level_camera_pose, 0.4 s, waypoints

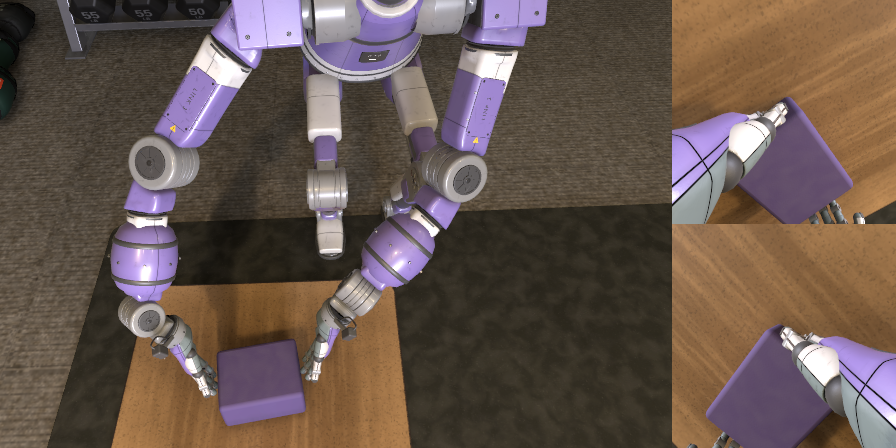R -237 1066 554, 92 38 13, -35 92 -19, 28, tips 56 104 74, 26 143 97, 5 150 105, -17 144 99. L -135 1058 563, -95 25 -19, -25 -97 0, 27, tips 56 -104 74, 27 -144 97, 5 -149 107, -18 -145 97. Camera 1233, -2 76 65, 100 2 0
R441767388592538513465592481028t500500500i500500500m500500500r500500500 L466765391405525481475403500027t500500500i500500500m500500500r500500500

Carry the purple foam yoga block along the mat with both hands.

R433757387592536514467593484029t501500500m500503497r500501497 L475756393405523482477403499029t501500500m500497496r500501501
